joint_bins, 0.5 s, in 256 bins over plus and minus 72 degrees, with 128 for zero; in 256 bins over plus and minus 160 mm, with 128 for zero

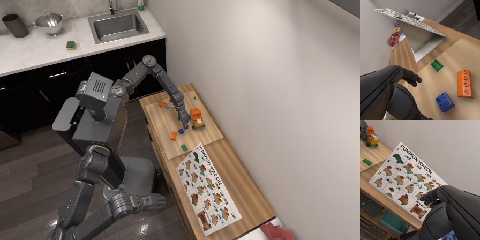R joints 124 100 -92 131 -79 81 -170, 360 -339 1152, 0 0 -100, 91 42 0, 81, tips 13 -10 103, 18 89 104, 3 90 105, -11 90 102, -24 88 86. L joints 92 72 -113 117 89 -34 -13, 449 229 924, 1 -1 -100, -59 81 -1, 75, tips 13 4 104, 20 -83 106, 5 -83 105, -8 -34 55, -18 -33 50. Torso joints 742. Base. Camera 480 -497 2068, -4 55 -83, 99 10 2

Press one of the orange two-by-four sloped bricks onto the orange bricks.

128 128 128 128 128 128 128 255 128 128 128 128 128 128 128 128 128 128 128 128 128 128 128 122 120 129 124 152 122 81 239 128 128 128 128 128 128 128 128 128 128 128 128 128 128 128 128 128 128 128
